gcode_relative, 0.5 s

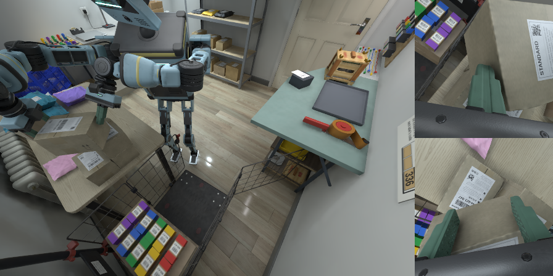R 557 -341 1070, -17 -9 -98, -97 -17 19, 66. L 514 -140 1082, 59 -31 -75, -19 -95 25, 0. Base. Camera 926 321 1490, -64 -4 -77, -4 100 -2

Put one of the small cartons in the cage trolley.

T1 G91 G1 X0.0 Y0.0 Z0.0 A0.0 B0.0 C0.0 S65.7
T2 G91 G1 X0.0 Y0.0 Z0.0 A0.0 B0.0 C0.0 S0.3
M100 (base) 1.0 2.1 2.3
